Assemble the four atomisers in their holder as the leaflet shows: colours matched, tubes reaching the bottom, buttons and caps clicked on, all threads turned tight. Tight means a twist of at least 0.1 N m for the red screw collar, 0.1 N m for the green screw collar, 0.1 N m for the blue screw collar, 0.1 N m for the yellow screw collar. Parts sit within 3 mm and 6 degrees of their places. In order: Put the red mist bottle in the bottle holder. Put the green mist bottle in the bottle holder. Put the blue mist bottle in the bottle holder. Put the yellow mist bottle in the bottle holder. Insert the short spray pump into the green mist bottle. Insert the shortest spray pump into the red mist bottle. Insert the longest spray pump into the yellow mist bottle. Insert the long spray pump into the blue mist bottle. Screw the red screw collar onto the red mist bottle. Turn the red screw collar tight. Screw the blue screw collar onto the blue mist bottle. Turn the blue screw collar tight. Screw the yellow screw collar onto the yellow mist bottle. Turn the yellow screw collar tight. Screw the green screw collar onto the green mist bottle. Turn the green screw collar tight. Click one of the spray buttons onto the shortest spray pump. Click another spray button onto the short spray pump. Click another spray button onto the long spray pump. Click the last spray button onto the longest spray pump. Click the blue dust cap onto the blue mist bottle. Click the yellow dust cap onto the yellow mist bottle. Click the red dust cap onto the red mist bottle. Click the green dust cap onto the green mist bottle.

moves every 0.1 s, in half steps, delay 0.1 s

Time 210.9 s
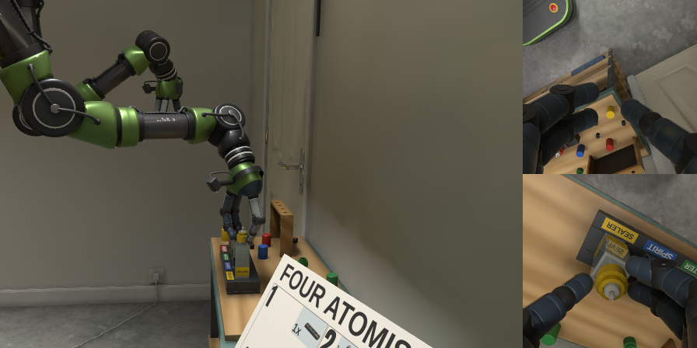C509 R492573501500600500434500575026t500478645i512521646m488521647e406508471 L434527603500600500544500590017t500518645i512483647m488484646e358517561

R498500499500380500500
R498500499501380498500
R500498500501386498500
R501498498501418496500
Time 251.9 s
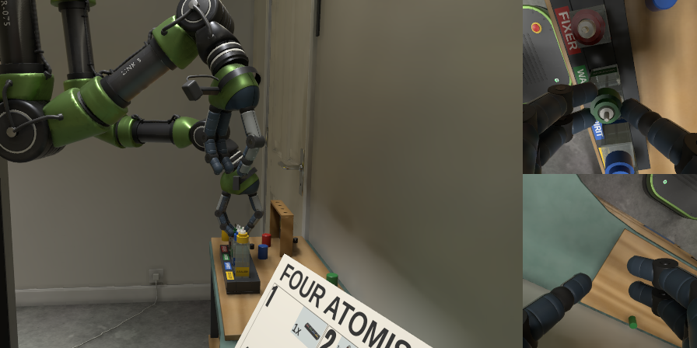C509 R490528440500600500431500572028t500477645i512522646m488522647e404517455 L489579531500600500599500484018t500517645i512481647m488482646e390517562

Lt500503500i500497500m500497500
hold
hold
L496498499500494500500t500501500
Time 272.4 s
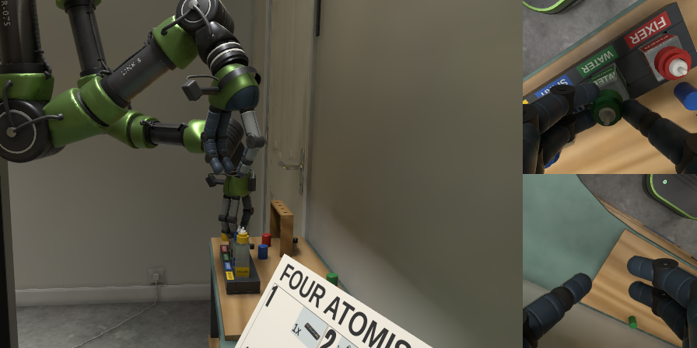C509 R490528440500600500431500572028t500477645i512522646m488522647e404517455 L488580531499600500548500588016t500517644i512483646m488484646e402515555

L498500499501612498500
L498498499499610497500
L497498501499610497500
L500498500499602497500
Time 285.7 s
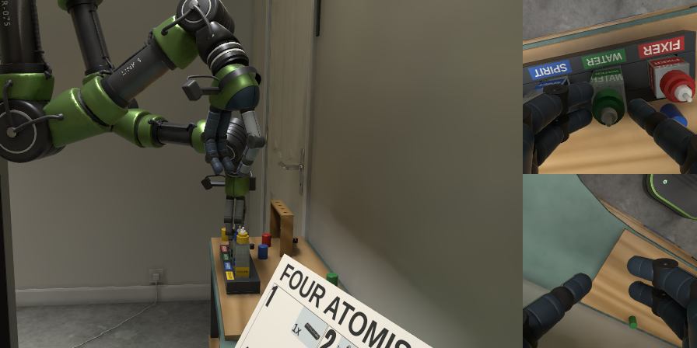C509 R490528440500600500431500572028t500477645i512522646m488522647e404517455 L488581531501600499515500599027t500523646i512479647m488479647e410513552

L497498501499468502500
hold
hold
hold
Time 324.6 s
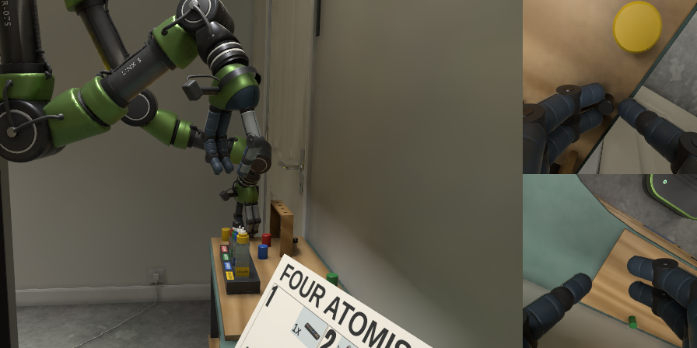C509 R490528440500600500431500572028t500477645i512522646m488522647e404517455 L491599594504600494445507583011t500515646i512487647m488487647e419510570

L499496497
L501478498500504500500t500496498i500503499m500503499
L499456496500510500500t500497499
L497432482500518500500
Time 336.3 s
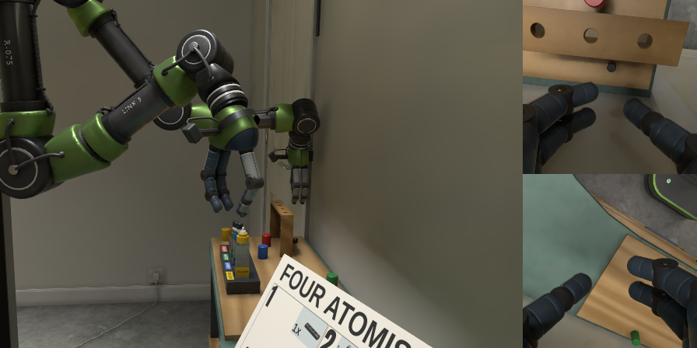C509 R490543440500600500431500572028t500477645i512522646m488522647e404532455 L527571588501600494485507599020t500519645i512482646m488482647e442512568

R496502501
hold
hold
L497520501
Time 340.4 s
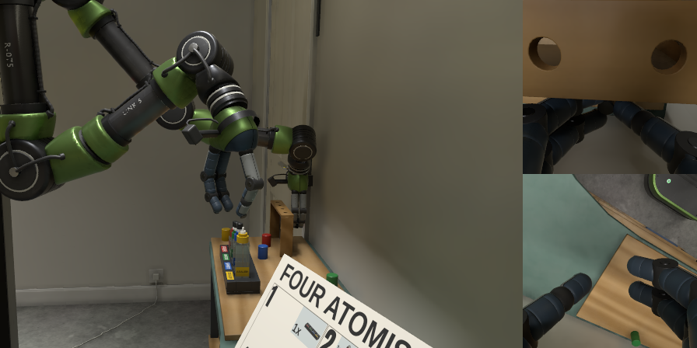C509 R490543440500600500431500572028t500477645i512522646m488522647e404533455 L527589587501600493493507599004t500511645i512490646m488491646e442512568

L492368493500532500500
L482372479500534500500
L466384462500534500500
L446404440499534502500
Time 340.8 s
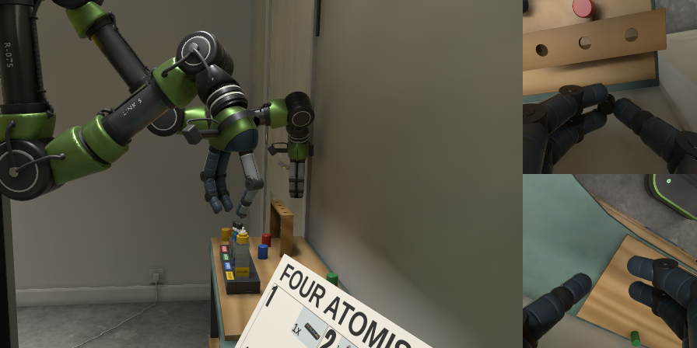C509 R490543440500600500431500572028t500477645i512522646m488522647e404533455 L526567587500600493511507599004t500511645i512490646m488491646e437516567

L431428421499534502500
L421452407499534502500
L417468401499534502500
L416476397499532502500
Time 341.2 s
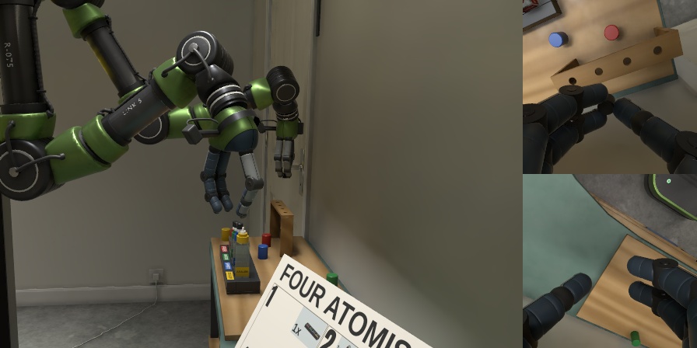C509 R490543440500600500431500572028t500477645i512522646m488522647e404533455 L517551576498600493531507595004t500511645i512490646m488491646e429521563

L419478394499532502500
L427478390499532502500
L437478385499534502500
L449478380500534500500
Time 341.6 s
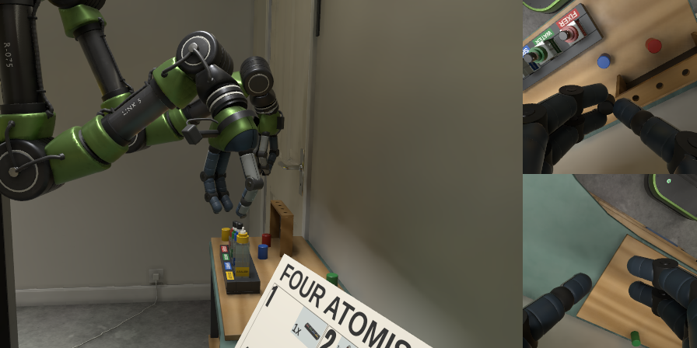C509 R490543440500600500431500572028t500477645i512522646m488522647e404533455 L502546556497600494551507586004t500511645i512490646m488491646e418526558

L463478374500534500500
L473480371497532501500
L482480370497532501500
L486484369497532501500
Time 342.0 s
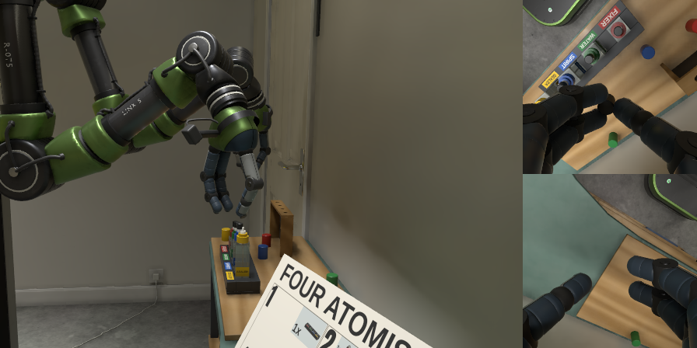C509 R490543440500600500431500572028t500477645i512522646m488522647e404533455 L495543535496600496567506574004t500511645i512490646m488491646e415526552

L490490370500534500500
L489512379498534499500
L490546396498534499500
L491576424498530499500
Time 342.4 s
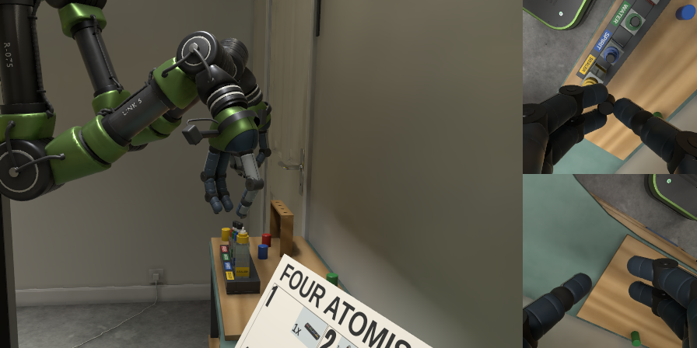C509 R490543440500600500431500572028t500477645i512522646m488522647e404533455 L494541512495600497580506559004t500511645i512490646m488491646e417524544

L493592456498528499500
L495590482498524499500
L497578497498518499500
L497554501498512499500
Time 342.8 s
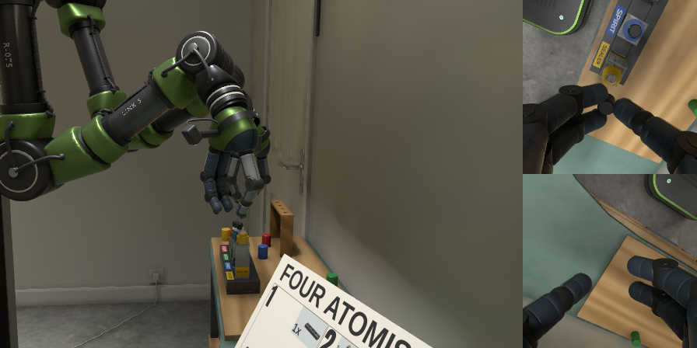C509 R490543440500600500431500572028t500477645i512522646m488522647e404533455 L493555501494600498589507544004t500511645i512490646m488491646e414525543

L499530504
hold
hold
hold
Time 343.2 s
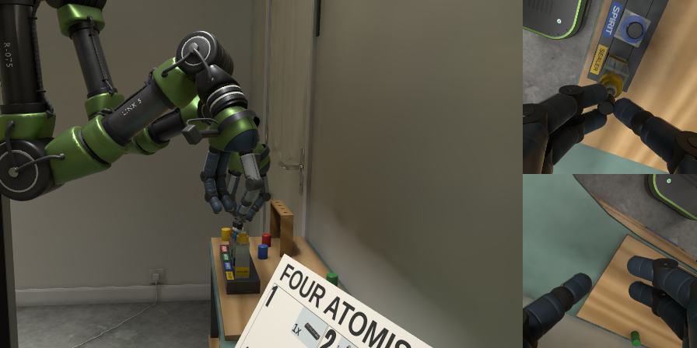C509 R490543440500600500431500572028t500477645i512522646m488522647e404533455 L493562502493600497591507540004t500511645i512490646m488491646e412526544

L497498501
hold
L499502502499500502500
L499506502501500504500
L500508500
L500508500
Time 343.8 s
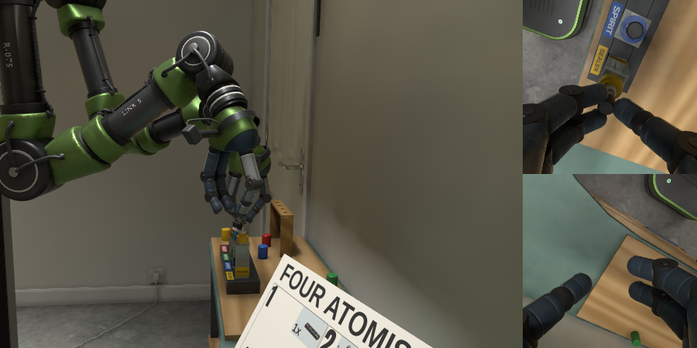C509 R490543440500600500431500572028t500477645i512522646m488522647e404533455 L493563502492600497591508540004t500511645i512490646m488491646e412526544

L499508502
L497508503
L497506503
hold
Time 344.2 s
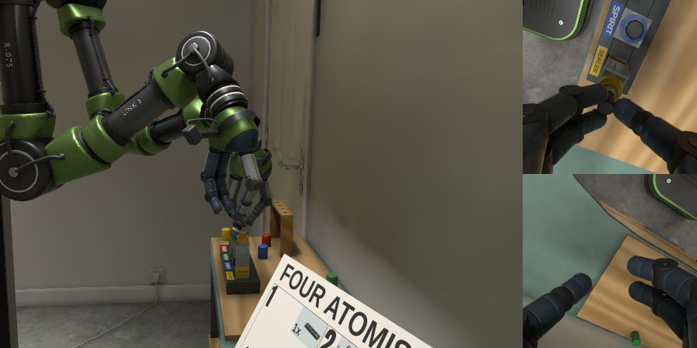C509 R490543440500600500431500572028t500477645i512522646m488522647e404533455 L493565501491600498591509540004t500511645i512490646m488491646e413526544

hold
hold
hold
hold
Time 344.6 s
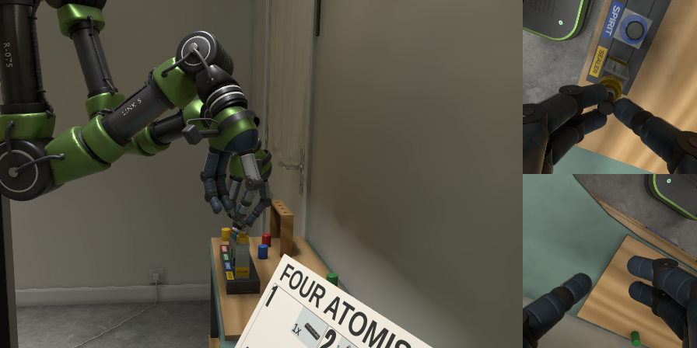C509 R490543440500600500431500572028t500477645i512522646m488522647e404533455 L493565502492600498591509540004t500511645i512490646m488491646e412526544

L499500502
hold
hold
hold
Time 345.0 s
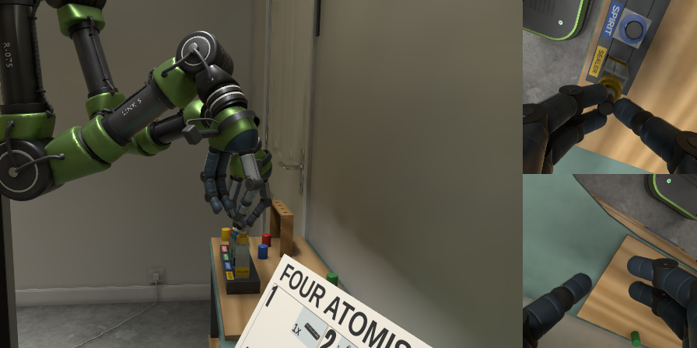C509 R490543440500600500431500572028t500477645i512522646m488522647e404533455 L493565502492600498591509540004t500511645i512490646m488491646e413526544

Lt500494498i500505499m500504499
Lt500492497i500507498m500505498
L497502501m500506498
L497506501t500492496i500507497
L497510501
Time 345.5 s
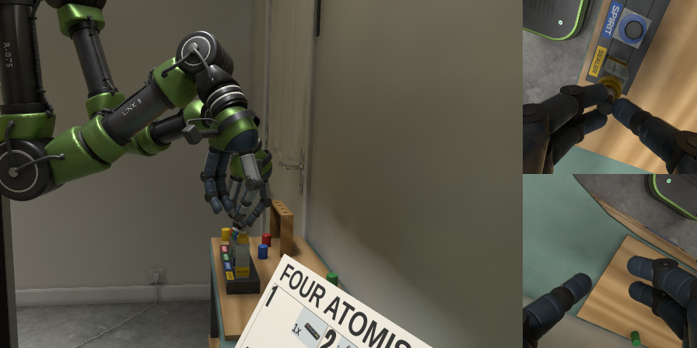C509 R490543440500600500431500572028t500477645i512522646m488522647e404533455 L493565502492600498591509540002t500510645i512490646m488491646e413526544

L497512501t500492497
L497512501t500493498i500508497m500506498
L497514501
L497514503
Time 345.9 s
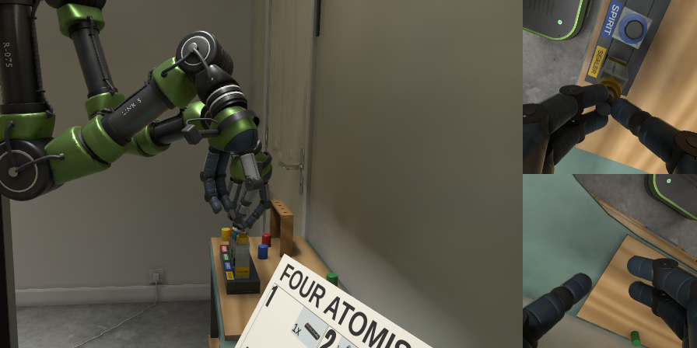C509 R490543440500600500431500572028t500477645i512522646m488522647e404533455 L494566501492600498591509540001t500509644i512490646m488492646e412526544

hold
hold
L496506501
hold
hold
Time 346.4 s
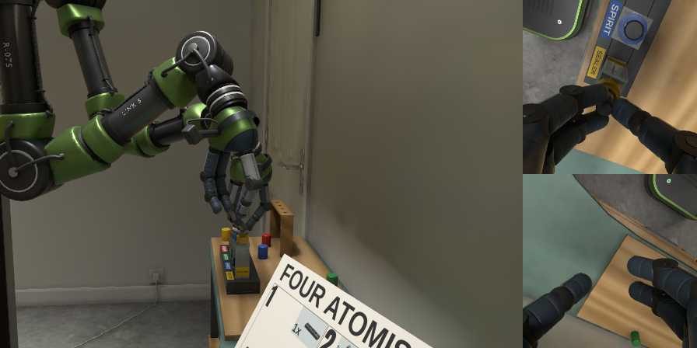C509 R490543440500600500431500572028t500477645i512522646m488522647e404533455 L494567502492600497591509540001t500509644i512490646m488493646e412526544

hold
L497498501
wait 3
L497498501
hold
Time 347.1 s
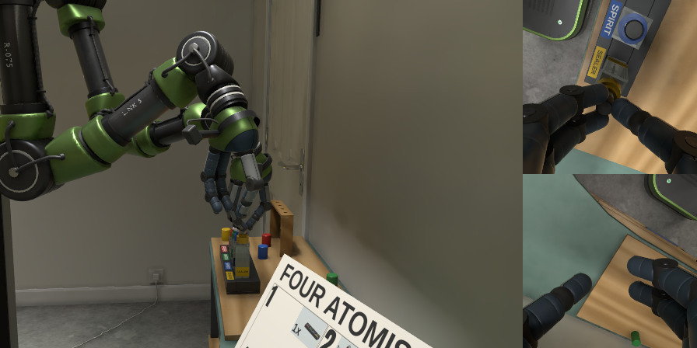C509 R490543440500600500431500572028t500477645i512522646m488522647e404533455 L494567502492600498591509540001t500509645i512490646m488493646e412526544

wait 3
Lt500496498i500504498m500502499
Lt500501500i500501500m500501500
Lt500502500i500499500m500498500
Lt500503500i500497500m500497500
Lt500503500i500496500m500496500
Lt500508500i500491500m500490500
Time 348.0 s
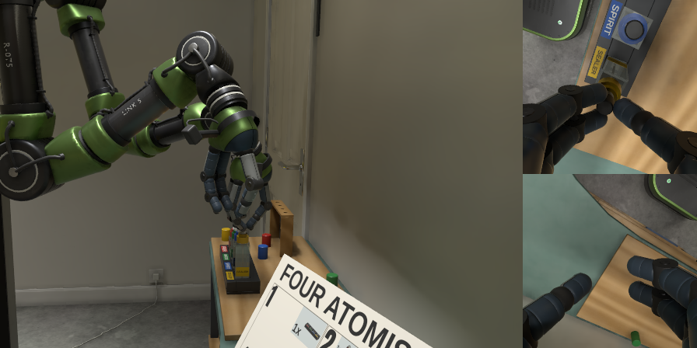C509 R490543440500600500431500572028t500477645i512522646m488522647e404533455 L494567501492600498591509540004t500511645i512489646m488491646e412526544

Lt500515501i500482500m500481500
Li500482500m500479500
Li500488500m500486500
Li500499500m500497500
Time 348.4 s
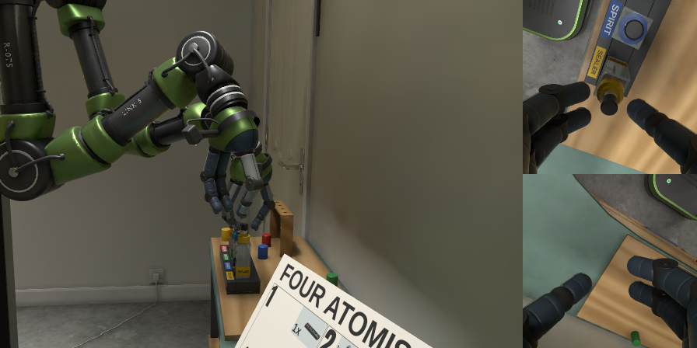C509 R490543440500600500431500572028t500477645i512522646m488522647e404533455 L494567501492600498591509540034t500525646i512473646m488474646e412526544

Li500503500m500503500
Lt500501500i500504500
hold
hold
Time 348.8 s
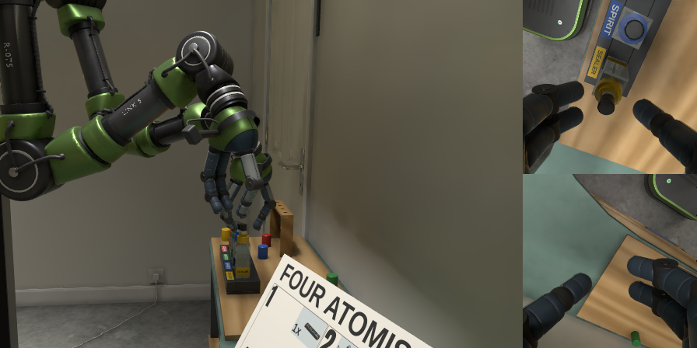C509 R490543440500600500431500572028t500477645i512522646m488522647e404533455 L494567501492600498591509540038t500528646i512472646m488472646e412526544

hold
L499484502
L500468506500498500500
L505454525501486498500
L510456545501472498500
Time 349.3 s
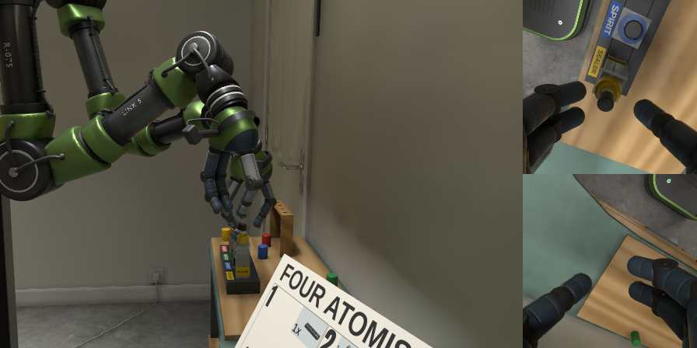C509 R490543440500600500431500572028t500477645i512522646m488522647e404533455 L494565502492600498591509540038t500528646i512473646m488473646e413526544

L514480568501462498500
L515506583501458498500
L514528591503456499500
L514534593503456499500
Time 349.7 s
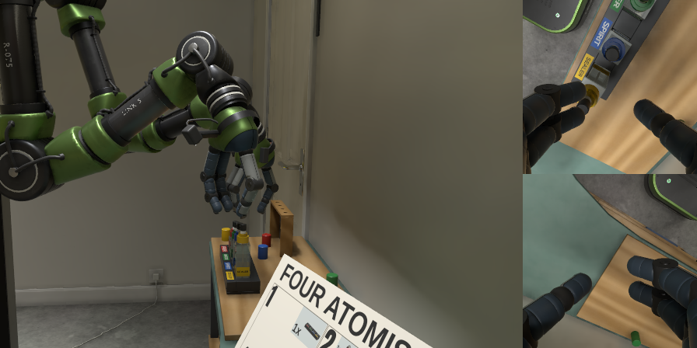C509 R490543440500600500431500572028t500477645i512522646m488522647e404533455 L496561511493600496582508557038t500528646i512473646m488473646e414526546

L514536593503456499500
L514536593501456498500
L514538591501456498500
L514538591501456498500
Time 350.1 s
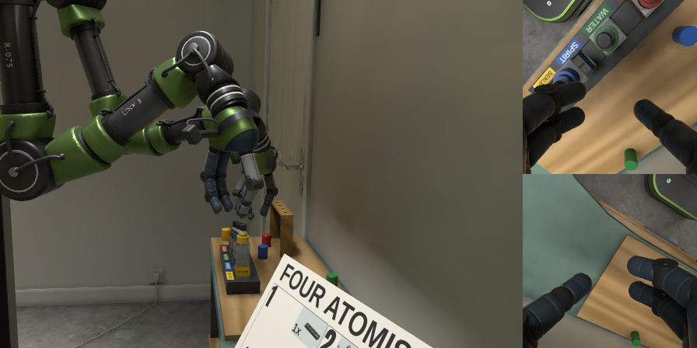C509 R490543440500600500431500572028t500477645i512522646m488522647e404533455 L499567527495600495564507576038t500528646i512473646m488473646e413527551

L514538591501456498500
L514538591501456498500
L513544582503458499500
L510552571503460499500
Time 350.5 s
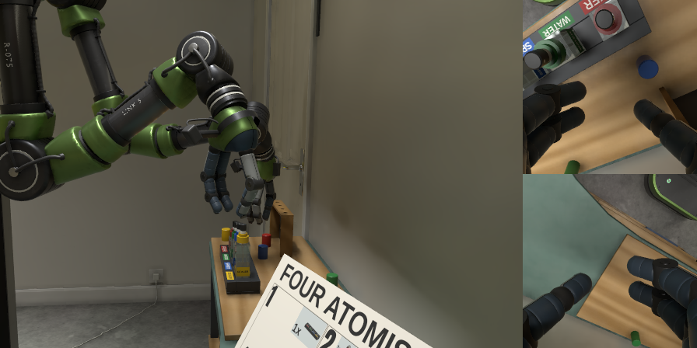C509 R490543440500600500431500572028t500477645i512522646m488522647e404533455 L502574543497600494542507591038t500528646i512473646m488473646e414527555

L505554548503468499500
L501550528501476498500
L501534511501486498500
hold
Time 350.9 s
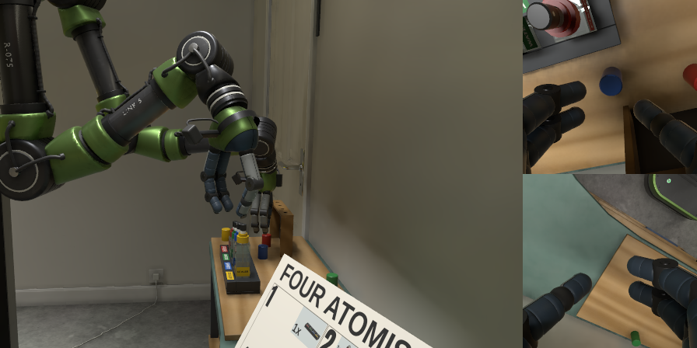C509 R490543440500600500431500572028t500477645i512522646m488522647e404533455 L503583552499600494522506597038t500528646i512473646m488473646e416527557

hold
hold
hold
L496514499
L497528497
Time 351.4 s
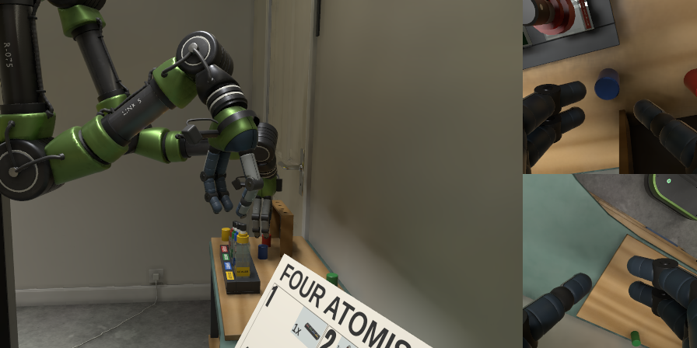C509 R490543440500600500431500572028t500477645i512522646m488522647e404533455 L504585553499600495520505598038t500528646i512473646m488473646e416527557

L497540497502500501500
L499542497
L498540499
L498532499
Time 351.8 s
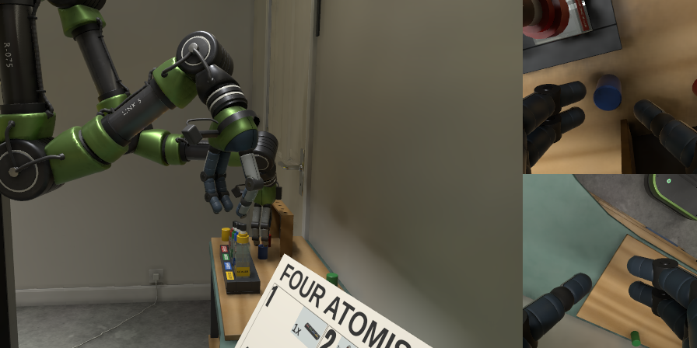C509 R490543440500600500431500572028t500477645i512522646m488522647e404533455 L503591552499600495520505598038t500528646i512473646m488473646e417526557

L498520499
hold
hold
hold
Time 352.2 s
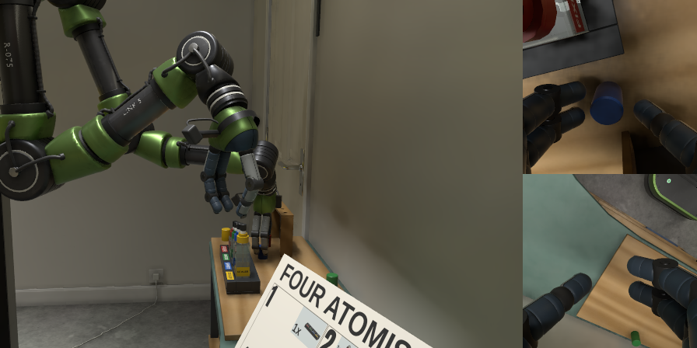C509 R490543440500600500431500572028t500477645i512522646m488522647e404533455 L504596552499600496520505598038t500528646i512473646m488473646e417526557

Lt500495500i500504500m500504500
Lt500489500i500511500m500511500
Lt500496499i500502500m500502500
Lt500497500i500502500m500502500
Lt500499500i500501500m500501500
